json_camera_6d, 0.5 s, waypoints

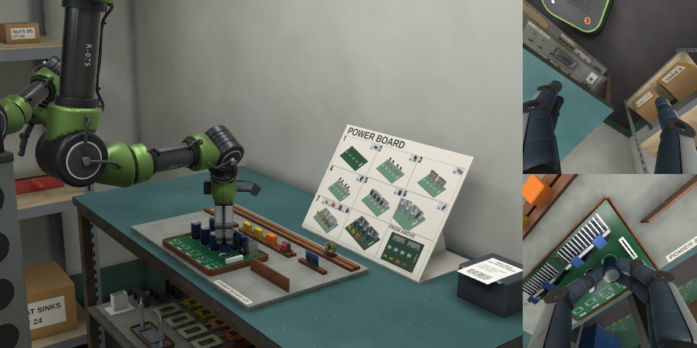R -84 143 1598, 0 97 25, 1 25 -97, 14, tips 0 -15 144, 12 16 146, -12 15 146. L -603 -57 1913, 0 96 28, -94 -10 34, 126, tips 0 75 145, 12 -74 147, -12 -74 147. Base. Camera 654, 0 -96 -28
{"right": {"position": [-0.084, 0.143, 1.598], "rotation": [1.000, -0.003, 0.006, 0.007, 0.253, -0.967], "gripper": 0.014, "thumb": [0.000, -0.015, 0.144], "index": [0.012, 0.016, 0.146], "middle": [-0.012, 0.015, 0.146]}, "left": {"position": [-0.603, -0.057, 1.913], "rotation": [-0.352, 0.263, -0.898, -0.936, -0.099, 0.338], "gripper": 0.126, "thumb": [0.000, 0.075, 0.145], "index": [0.012, -0.074, 0.147], "middle": [-0.012, -0.074, 0.147]}, "base": [0.000, 0.000, 0.000]}

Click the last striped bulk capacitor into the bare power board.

{"right": {"position": [-0.084, 0.152, 1.602], "rotation": [1.000, -0.010, 0.004, 0.006, 0.229, -0.973], "gripper": 0.000, "thumb": [0.000, 0.002, 0.137], "index": [0.012, -0.002, 0.139], "middle": [-0.012, -0.002, 0.138]}, "left": {"position": [-0.602, -0.057, 1.914], "rotation": [-0.352, 0.263, -0.898, -0.936, -0.099, 0.338], "gripper": 0.126, "thumb": [0.000, 0.075, 0.145], "index": [0.012, -0.074, 0.147], "middle": [-0.012, -0.074, 0.147]}, "base": [0.000, 0.000, 0.001]}
